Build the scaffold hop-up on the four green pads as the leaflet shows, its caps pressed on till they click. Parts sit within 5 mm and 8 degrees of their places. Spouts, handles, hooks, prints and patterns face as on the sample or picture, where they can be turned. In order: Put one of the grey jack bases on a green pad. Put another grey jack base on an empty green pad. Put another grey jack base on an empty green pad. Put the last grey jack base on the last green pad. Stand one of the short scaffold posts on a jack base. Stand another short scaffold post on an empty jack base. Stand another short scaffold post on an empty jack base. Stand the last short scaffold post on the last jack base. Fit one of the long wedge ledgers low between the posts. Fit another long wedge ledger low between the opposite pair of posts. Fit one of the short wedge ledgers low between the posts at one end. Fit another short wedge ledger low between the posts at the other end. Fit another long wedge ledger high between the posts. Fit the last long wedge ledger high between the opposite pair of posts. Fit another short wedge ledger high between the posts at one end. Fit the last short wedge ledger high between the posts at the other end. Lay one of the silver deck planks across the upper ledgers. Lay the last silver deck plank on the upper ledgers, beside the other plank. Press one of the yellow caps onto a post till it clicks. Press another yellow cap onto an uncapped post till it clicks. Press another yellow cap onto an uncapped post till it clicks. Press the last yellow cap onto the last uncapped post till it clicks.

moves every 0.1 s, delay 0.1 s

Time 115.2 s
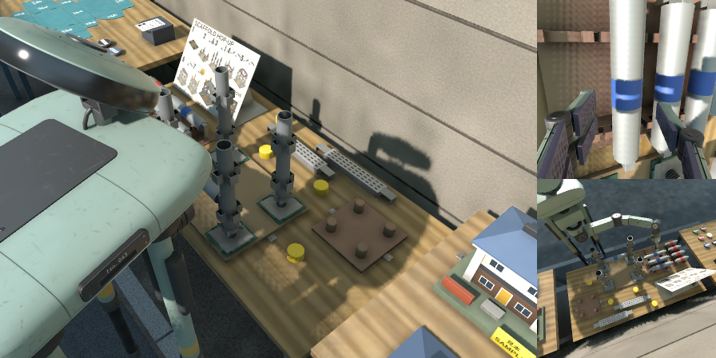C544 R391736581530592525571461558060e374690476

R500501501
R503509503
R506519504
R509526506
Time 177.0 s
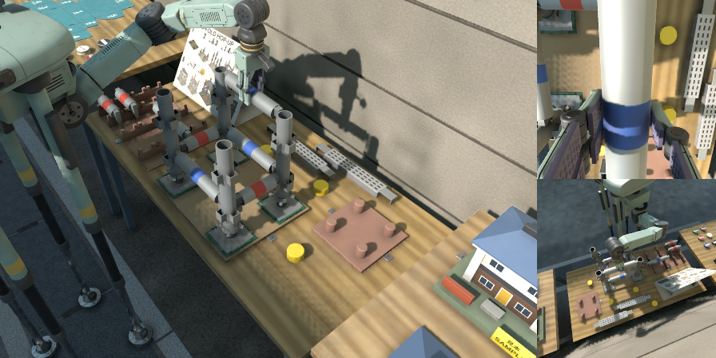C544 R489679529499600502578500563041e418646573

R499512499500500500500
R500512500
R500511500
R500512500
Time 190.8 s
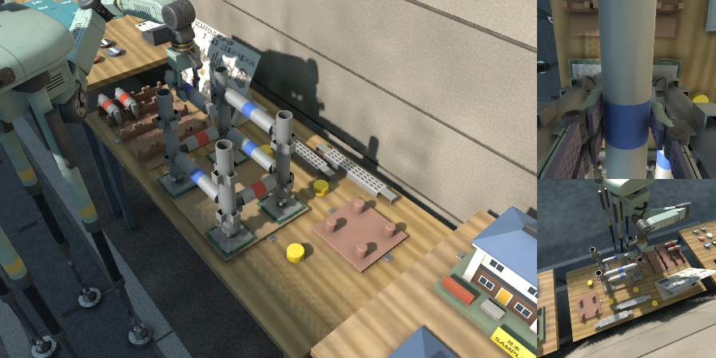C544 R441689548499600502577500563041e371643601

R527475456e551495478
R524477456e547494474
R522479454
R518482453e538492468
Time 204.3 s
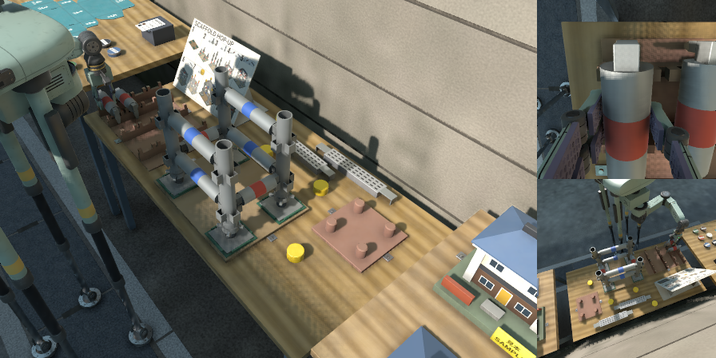C544 R344748621500600500578500563041e274684564

R501496500
R501489500
R502479499500499499500
R507472495500495499500
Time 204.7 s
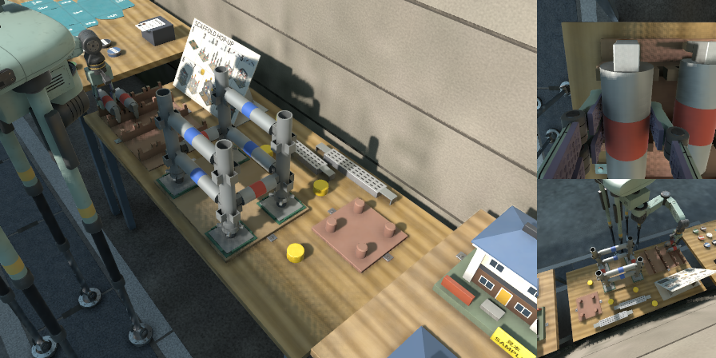C544 R344746621500600500578500563041e274683564

R513470490499490500500e503488505
R522466484499486500500
R528462480499482500500
R531460478499481500500
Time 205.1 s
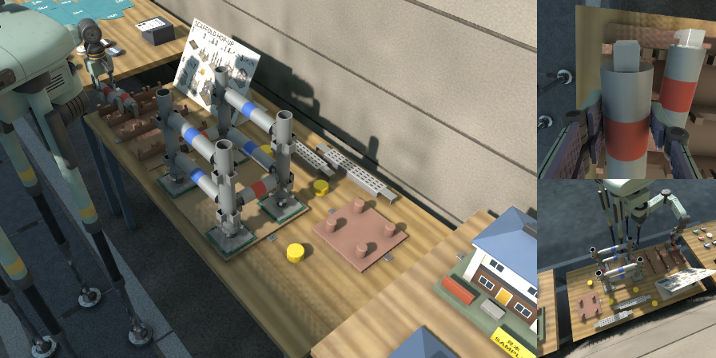C544 R350734617501600499569500573041e275677566

R532462477499482499500
R532463477499482499500
R534463476499481499500
R534466475499482499500
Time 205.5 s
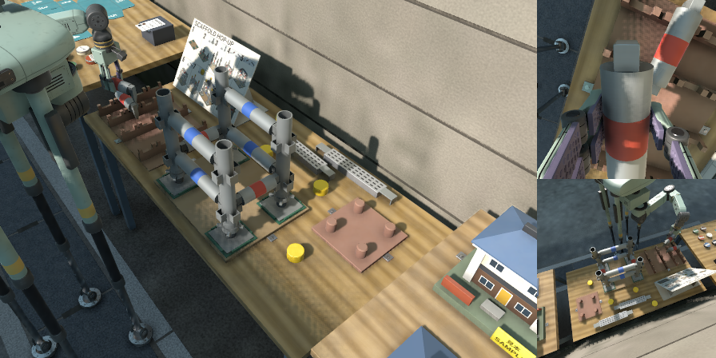C544 R364717607501600499546500589041e280665572

R535468473500482499500
R537471471500481499500
R539474470499481498500e527481519
R539477470499481498500e530493526
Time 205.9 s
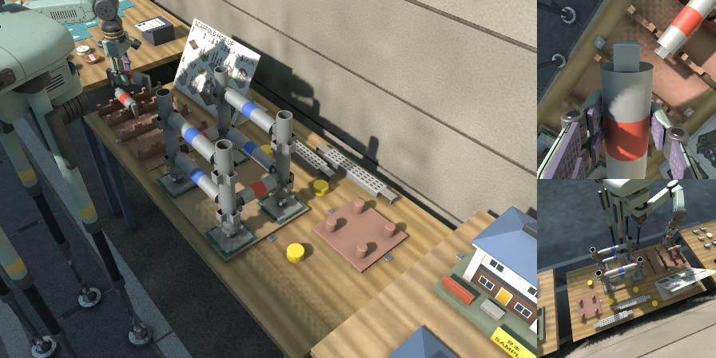C544 R379704595502600500520500598041e290651577

R538478470499481499500e534491526
R538478469500482499500e538489525
R538477468500482499500e541489524
R538477468500481498500e546492524
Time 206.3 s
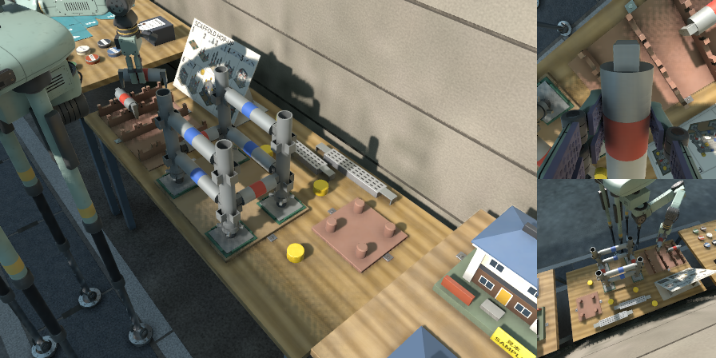C544 R395694582503600500492500600041e304646588

R538478468500481498500e551496525
R538479468500482499500e557497523
R539479467499481499500e558491515
R539480468500481499500e557488508
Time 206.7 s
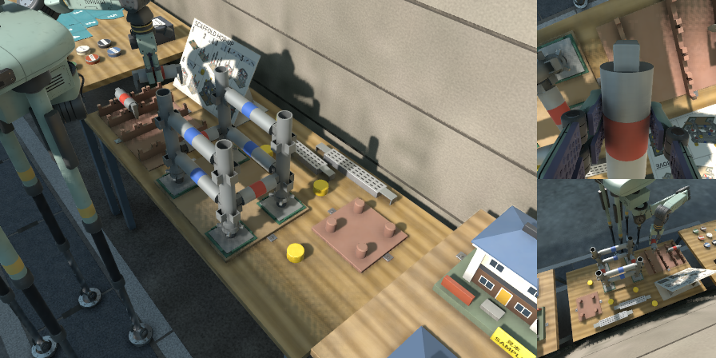C544 R412685568504600502465500594041e327643598

R538481467500482499500e561493506
R538485467500485499500e563499504
R535489469500489499500e558500500
R528494475e547502498
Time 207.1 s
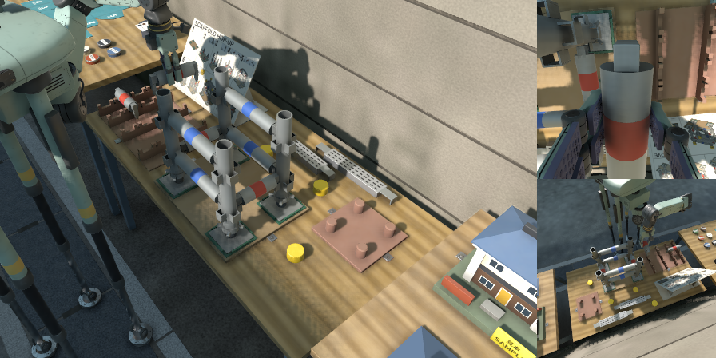C544 R429678554504600503442500581041e353640601

R521497481500498499500e532501497
R511500490
hold
hold
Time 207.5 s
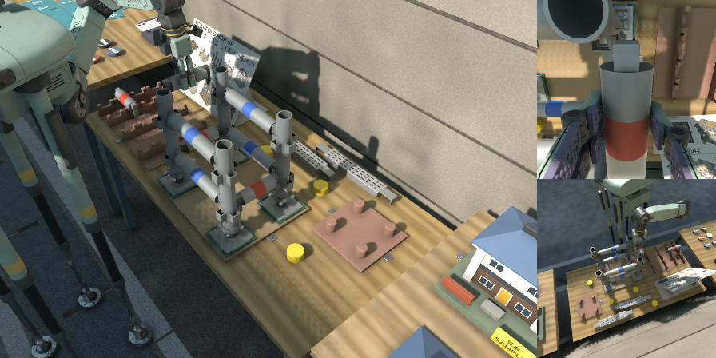C544 R438677546504600503437500578041e368640599

hold
R504500495500500499500
R509501490
R511502488500500499500
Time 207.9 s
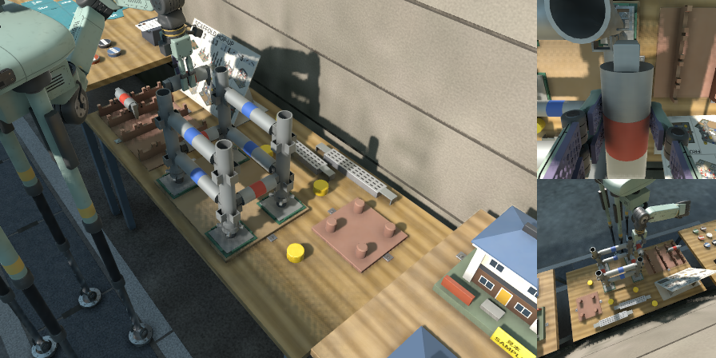C544 R438677545505600503437501578041e369640599

R509503490e516506499
R506506492e516513503
R504509495e512514504
R501512498e506511504
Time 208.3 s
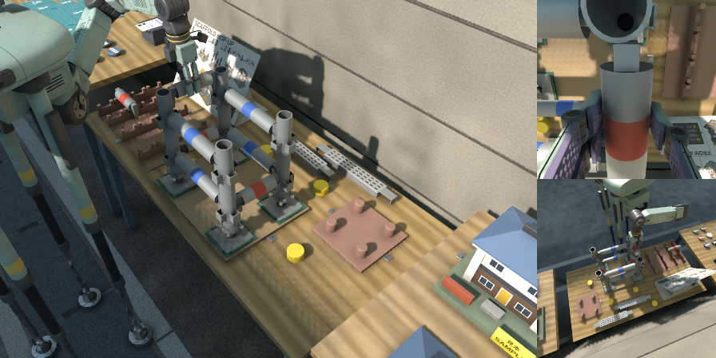C544 R442679540506600503437502578041e375641599

R500513499
R500512500
R500512500
R500513500
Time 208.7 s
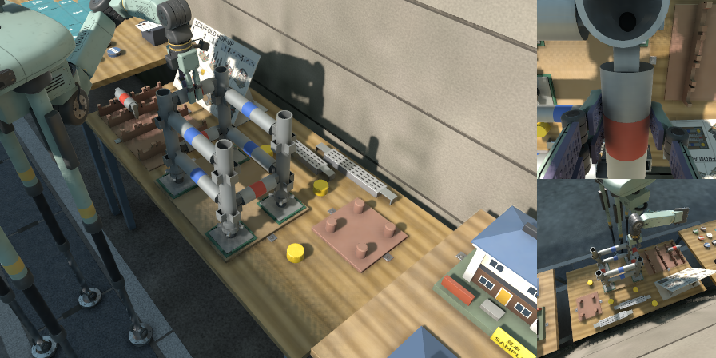C544 R443685540506600503437502578041e377645600

R500513500
R499512500
R499510500
R500506500
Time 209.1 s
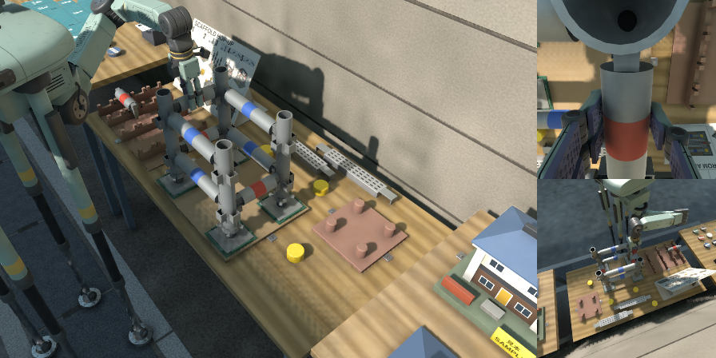C544 R443691540506600503437502578041e377647601

hold
hold
R500501500500500500515
R500500500
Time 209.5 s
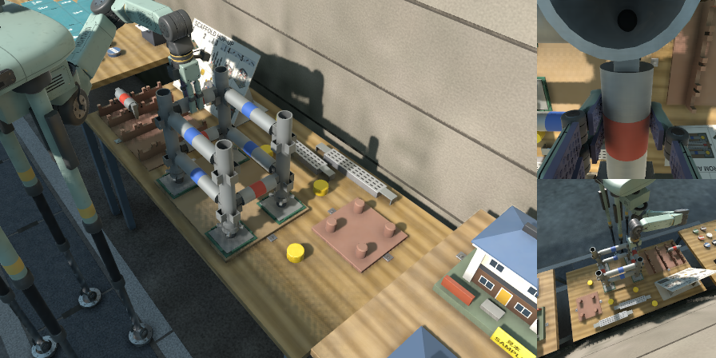C544 R443693540506600503437502578041e377648601

hold
hold
hold
hold
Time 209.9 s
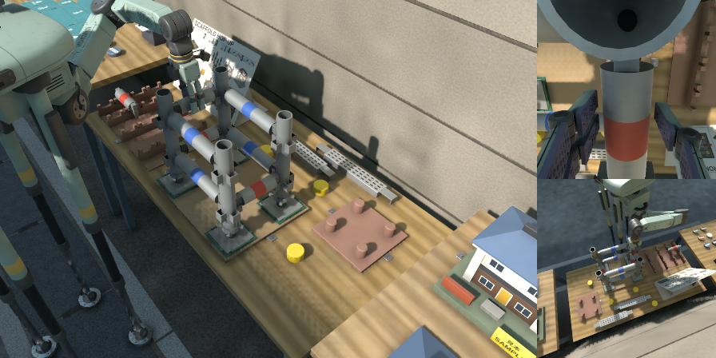C544 R443693540506600503437502578056e377648601

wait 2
R499489500
R498476500
R495467502500496500500
R491465505500491500503
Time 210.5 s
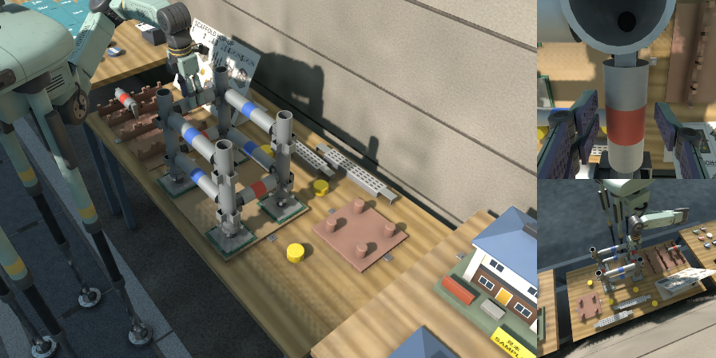C544 R442686540506600503437502577056e376646601

R484473513500488501500e481490500
R477483522500487501500
R470496531499485501500
R465506537499484501500
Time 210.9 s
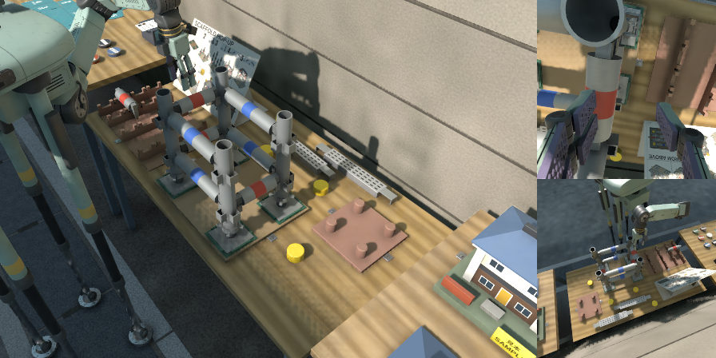C544 R434676547505600503424502565059e368641600

R465513539499483501500
R465518541500482501500e448521508
R467520539500482501500e449520503
R467521539500482501500e443508493
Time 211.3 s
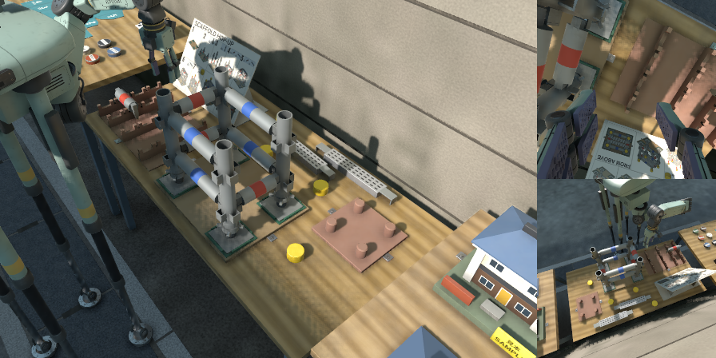C544 R419682564504600503410502543059e345648605

R467522539500483501500e444506488
R467523539500482501500
R468525538499482501500e452511484
R469525537499483501500e454504479
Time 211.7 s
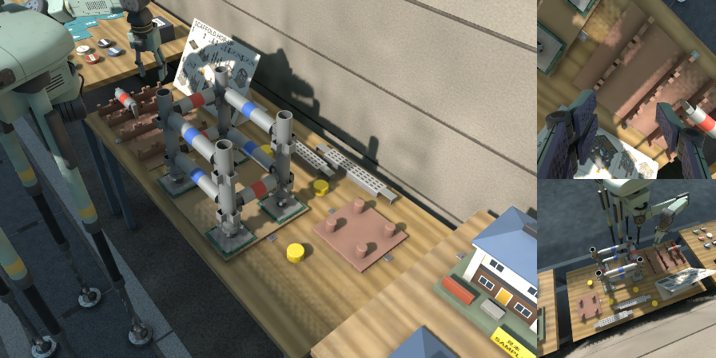C544 R405692581502600503401502517059e321654601

R468526537500483501500
R468528536500482500500
R469530536500482500500
R469530534500483501500
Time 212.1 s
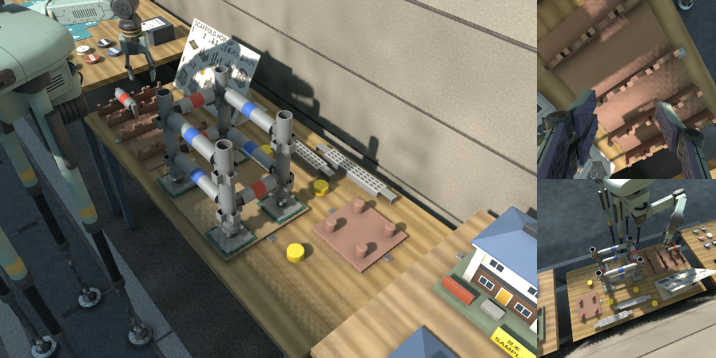C544 R391704597501600501400501490059e303659592

R469531534500482501500
R469531533500482500500
R469533534500482500500
R470533533500482500500
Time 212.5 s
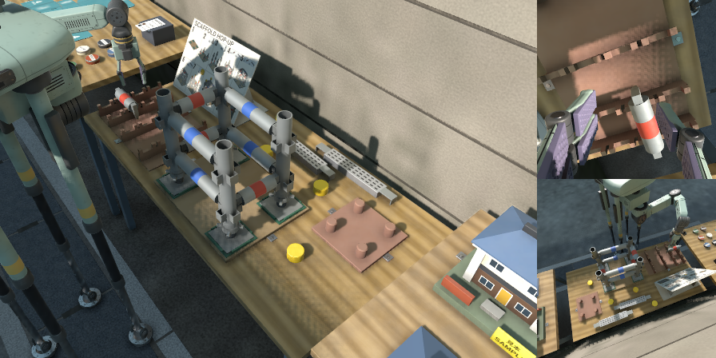C544 R377718611500600500407500464059e292666586

R472532532500483500500e488519491
R474531530500484500500e489519492
R479524524500487500500e494512495
R485517517501491500500e497508497
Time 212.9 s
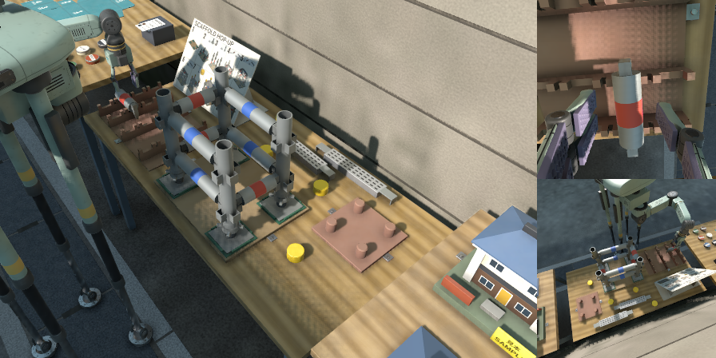C544 R365731625500600499418500442059e286674581

R493509509501495500500e499505499
hold
hold
hold
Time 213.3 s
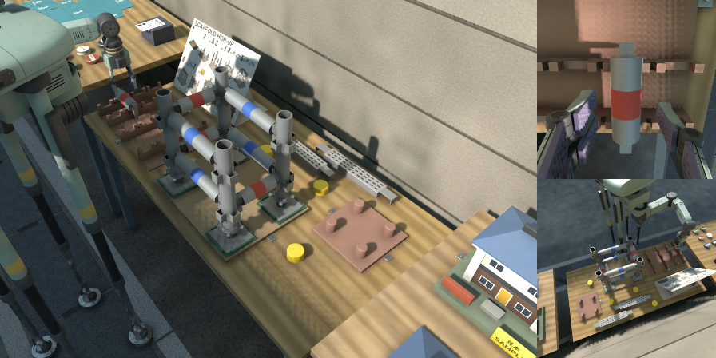C544 R362735628501600499422500437059e285677580

hold
hold
R500499500
hold
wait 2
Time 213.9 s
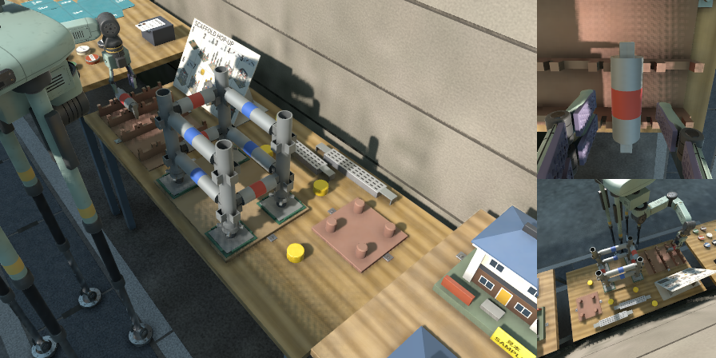C544 R362734628501600500422500437059e285677580

R501510500
R501521500
R501529500
R500531500
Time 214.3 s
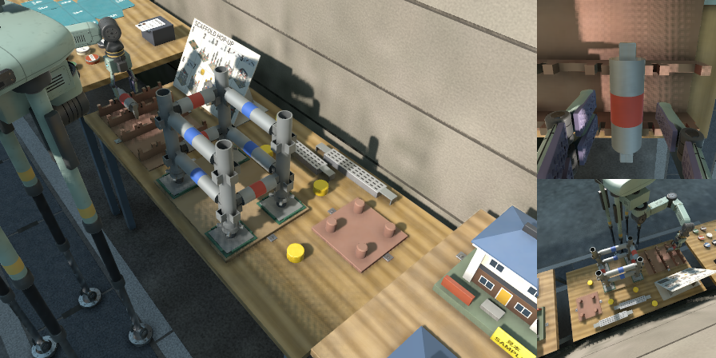C544 R362740628501600500422500437059e285679581

R500527500
R500521500501500501460
R500512500501500501460
R500506500500501500460
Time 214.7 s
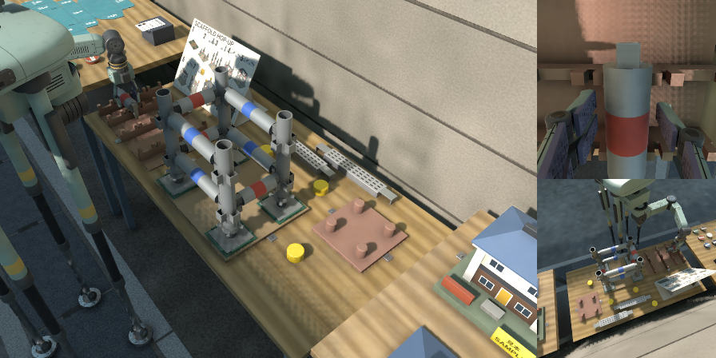C544 R362751628500600500422500437058e285684581

R500502500500500500460
R500500500500500500460
R501500500500500499460
R501500500500500499490
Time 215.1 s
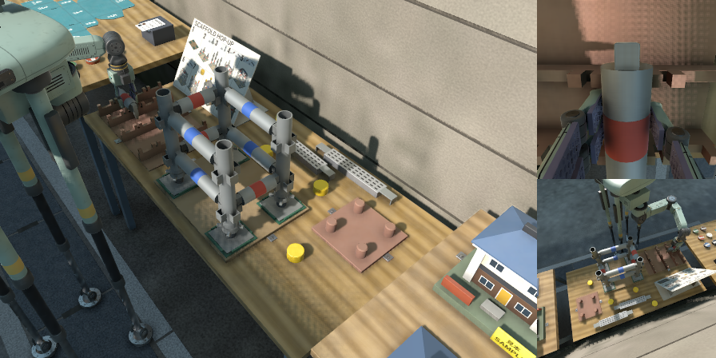C544 R362752628500600500422500437042e285685581

R501500500500500500490
R501500500500500500490
hold
hold
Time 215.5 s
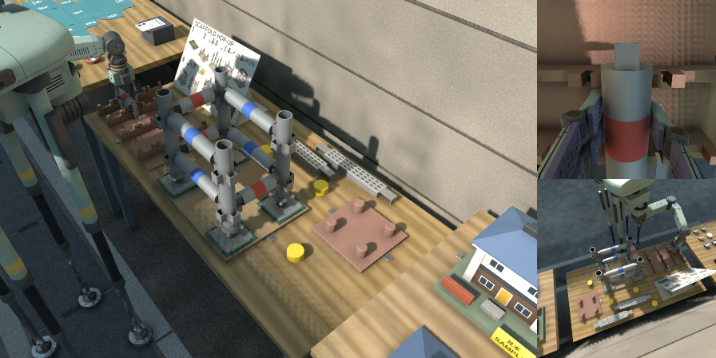C544 R362752628500600500422500437041e285685581

R501498500
R501497500
R501495500
R501494500
hold
hold
R501493500
hold
R501492500
hold
R501491500
hold
R501490500
hold
R501489500
R501488500
hold
R501487500
hold
R501486500
hold
R501485500
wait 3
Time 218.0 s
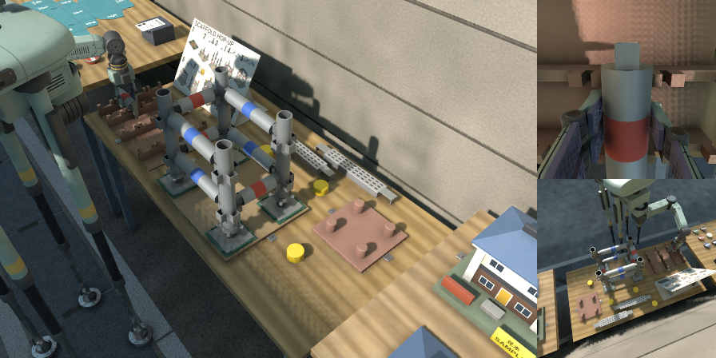C544 R362752628499600499422499437041e285684581

hold
R501484500
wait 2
R501487500
hold
R500497501
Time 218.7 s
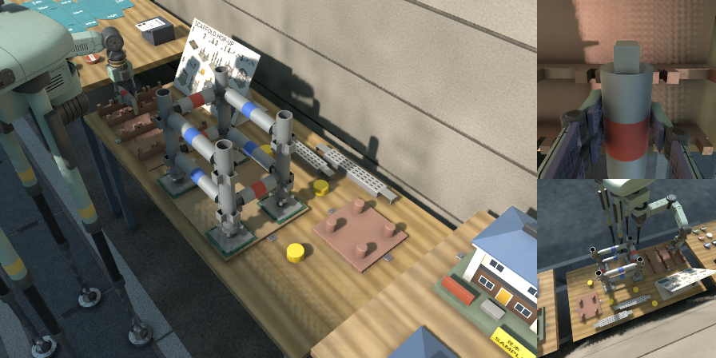C544 R362748628500600500422500437041e285682581

hold
hold
R499499500
R499497500
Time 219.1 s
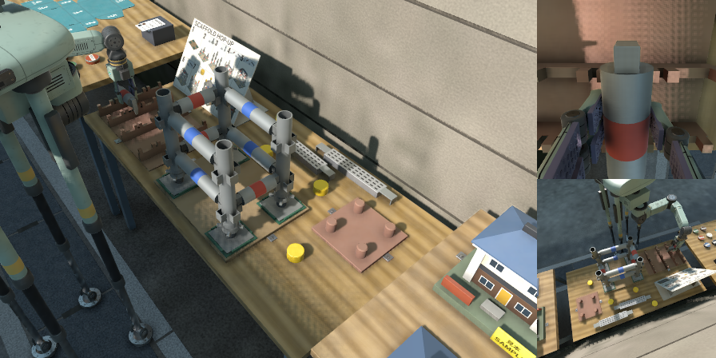C544 R362747628500600500422500437041e285682581

R500487499
R501475498
R506463493e502485501
R511456487
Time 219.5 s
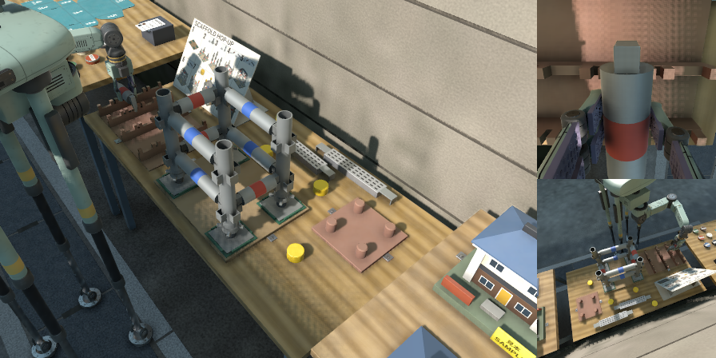C544 R362742628500600500422500437041e285680581

R516454481
R520454475
R523457471
R524460471
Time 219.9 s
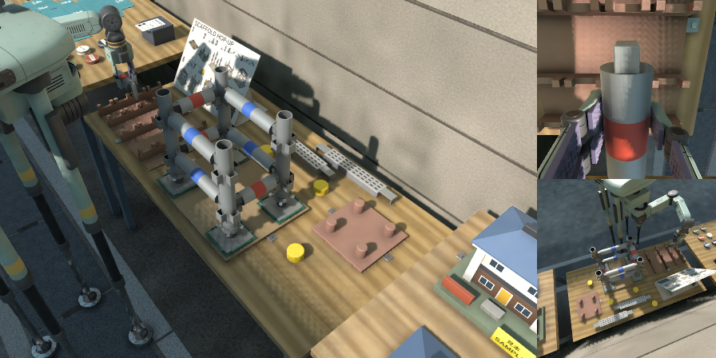C544 R369723620500600500422500437041e287670582

R525459469
R526461468
R528462467e519475509
R529464467e522476510
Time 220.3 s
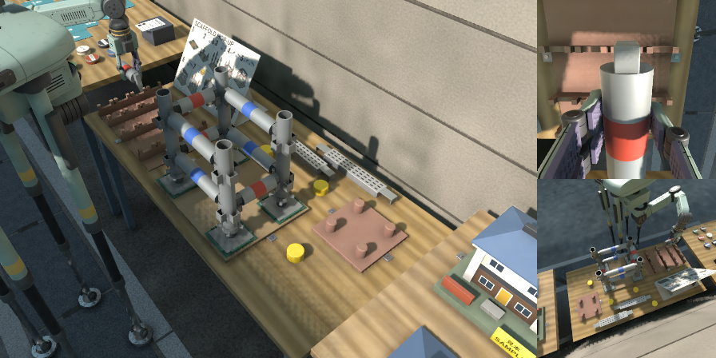C544 R379706607500600500422500437041e293659584

R530466467
R532468467
R534469466
R536471465500501499500e536475509
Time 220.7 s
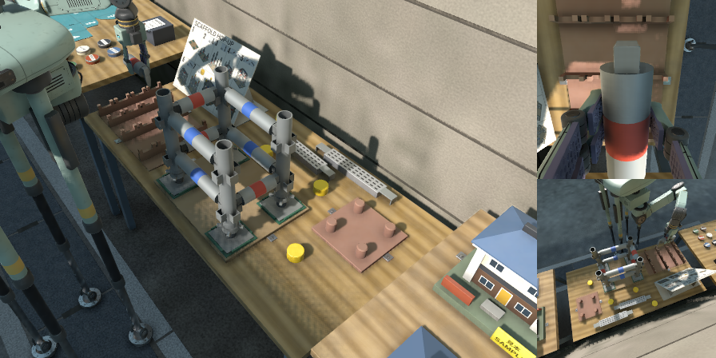C544 R392692592499600500422500437041e304647588

R536474466500507500500e542490519
R537475466500513500500e548492520
R538477466500517500500e551489515
R539478464501518500500e557495516
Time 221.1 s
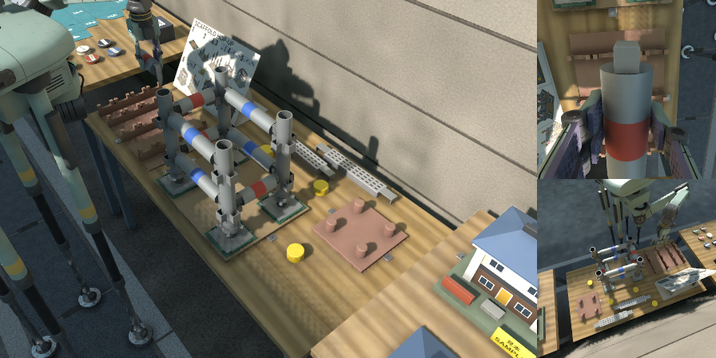C544 R408681577499600500416500445041e322640594

R537479464501518500500e558495511
R537481464500519500500e557491503
R536482463500518500500e560496502
R536482461501518500500e561496497
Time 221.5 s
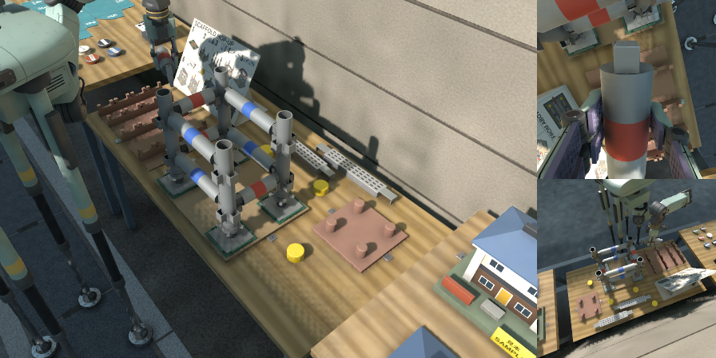C544 R424672562499600502404499471041e347636598

R535483460501518500500e556490489
R533484458501519500500e556495486
R532485456501519499500e559501484
R531488455501518499500e554498478
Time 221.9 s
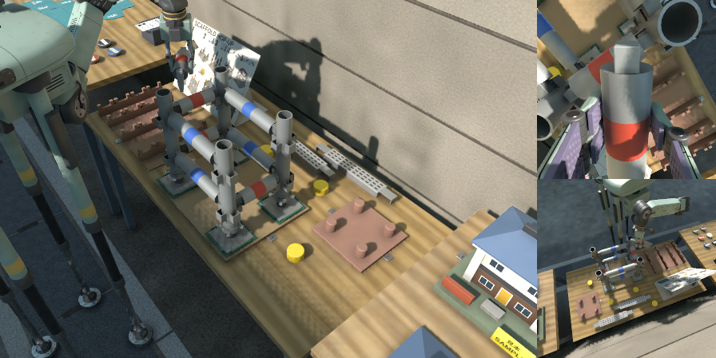C544 R439665544499600503400499498041e373634595

R531489453501518500500
R530491454501518499500
R531493454500519499500
R532496456500519499500e540500467
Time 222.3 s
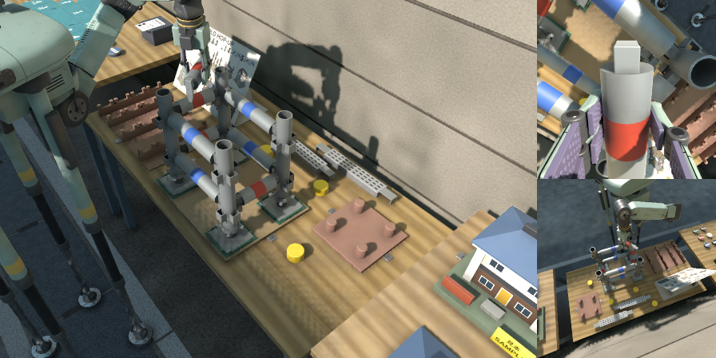C544 R453661524500600505403499525041e395631583

R534500458501518499500e540503465
R535504459501518499500
R536509459501519499500
R535515463500518498500
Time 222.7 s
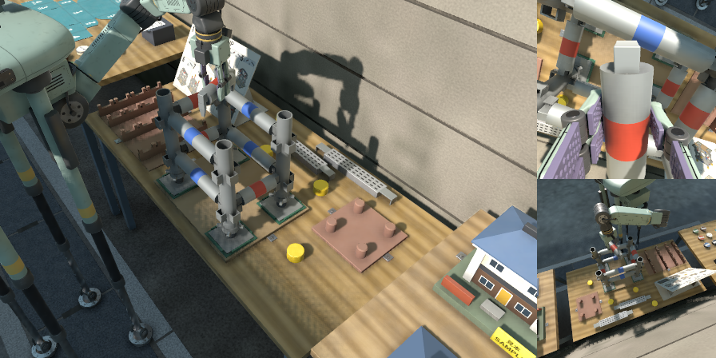C544 R468661506501600505414498551041e413632567

R533523467500518498500
R529529471500517498500
R521527479500513499500
R513521487500509499500
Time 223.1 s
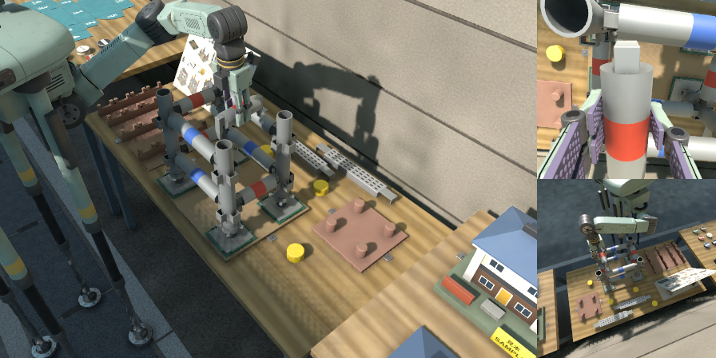C544 R482670491504600505431499572041e425638554

R506511495500505499500
R502503500
hold
hold
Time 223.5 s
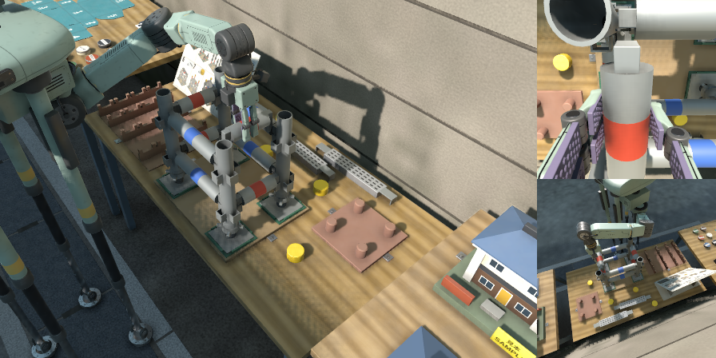C544 R485677487505600505438499578041e428641551

hold
hold
R504500495
R508501490
R510502487
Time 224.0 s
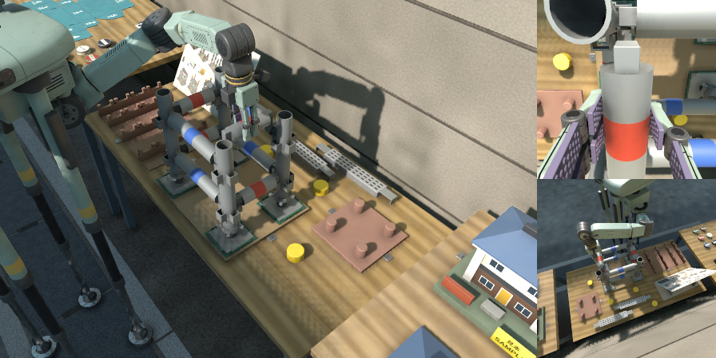C544 R486677487505600505438499578041e428641551

R509502489501500499500
R506506492
R504510495
R502512497
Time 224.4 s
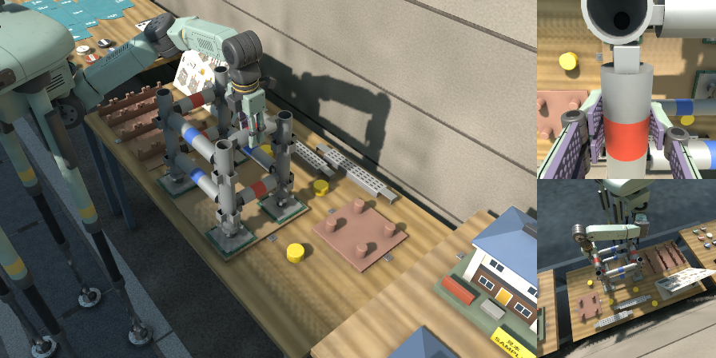C544 R490679482505600506438498578041e431642545

R500512499
R499512500
R499513501
R500513500
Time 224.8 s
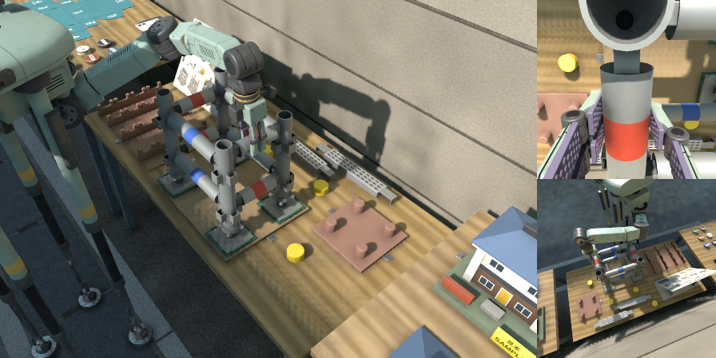C544 R490685481505600506437499578041e432645546

R500512500
R500511500
R500511500
R500506500
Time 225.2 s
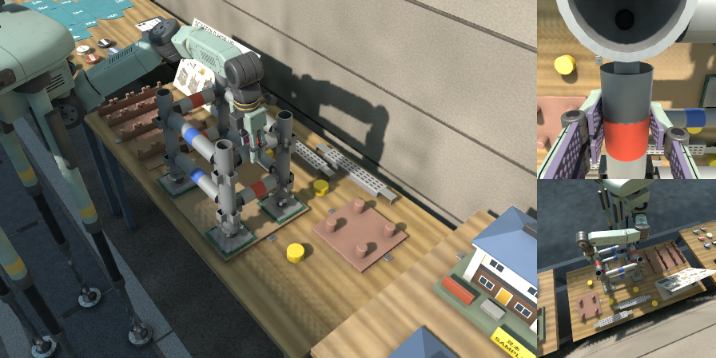C544 R490691481505600506438499578041e432647547

hold
hold
R500500500500500500515
hold
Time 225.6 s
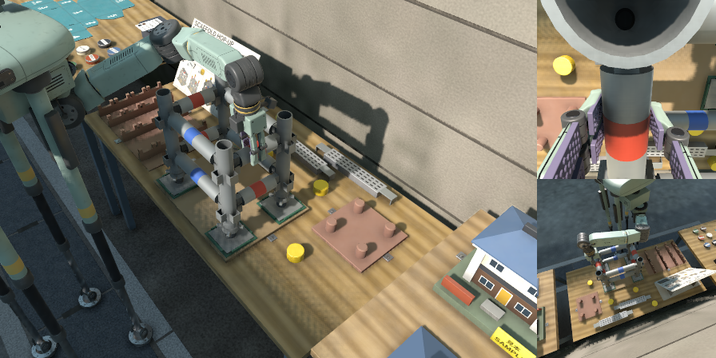C544 R490692481505600506438499578041e432648548

hold
hold
hold
hold
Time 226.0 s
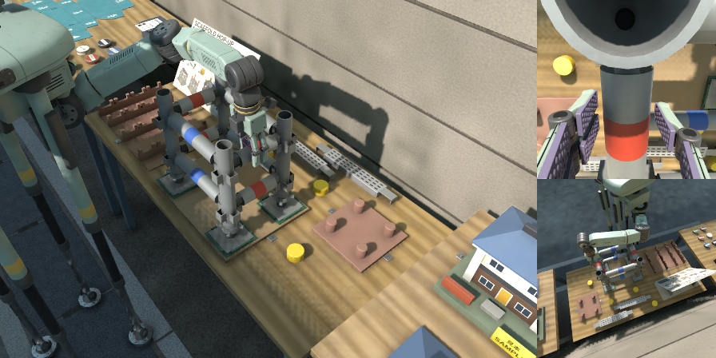C544 R490692481505600506438499578056e432648548

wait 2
R499490500
R498479500e499495496
R498470501500502500500
R498469504501505499522
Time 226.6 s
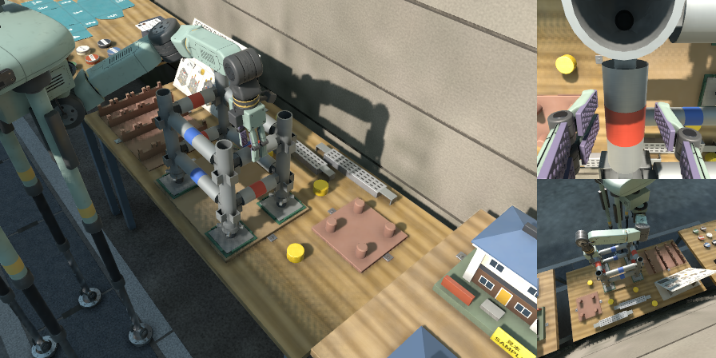C544 R490686481505600506438499578056e432647547

R497474512501506498500
R497482522501507498500
R500490536502509498500
R503495545502510498500
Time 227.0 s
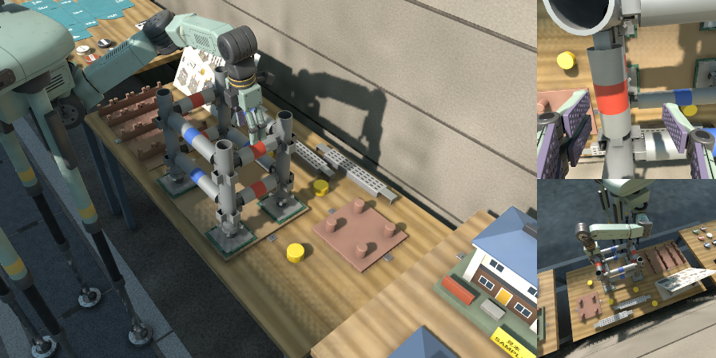C544 R489676491509599507448499585079e427642553

R505499549501511497500
R505500550501512497500
R506500551502512497500
R507500551502511497500
